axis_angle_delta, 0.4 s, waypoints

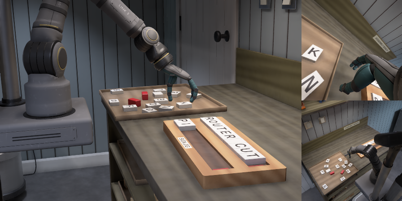R 471 36 65, -1 -1 -100, 93 -38 -1, 55, tips 12 5 105, 18 73 105, 3 74 105. Base. Camera 99 -1239 369, 20 95 -23, 98 -21 -3

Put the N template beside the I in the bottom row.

position: -3.1 7.4 -1.9; rotation: 0.03 -0.09 -1.00 7.0; thumb: 0.0 0.0 0.0; index: 0.0 0.0 0.0; middle: 0.0 0.0 0.0
base: 0.0 0.0 0.0
